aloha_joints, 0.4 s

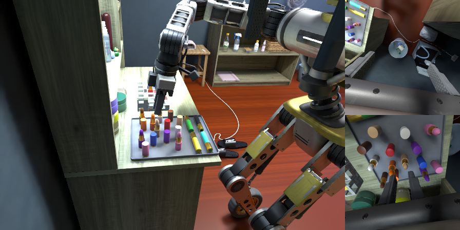R joints 99 30 -107 92 -92 75 -108, 509 -130 108, 17 -3 -98, 18 98 0, 25. L joints 134 37 -106 72 -60 111 -144, 460 241 407, 0 0 -100, 0 100 0, 110. Torso joints 332. Base. Camera 680 458 469, -30 -79 -53, -94 33 5
[2.335, 0.638, -1.857, 1.264, -1.044, 1.929, -2.509, 1.00, 1.730, 0.532, -1.863, 1.609, -1.612, 1.301, -1.877, 0.22, 0.332, 0.000, 0.000, 0.000]

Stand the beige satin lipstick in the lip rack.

[2.334, 0.640, -1.857, 1.266, -1.044, 1.927, -2.508, 1.00, 1.694, 0.502, -1.876, 1.588, -1.640, 1.268, -1.858, 0.22, 0.333, 0.000, 0.000, 0.000]
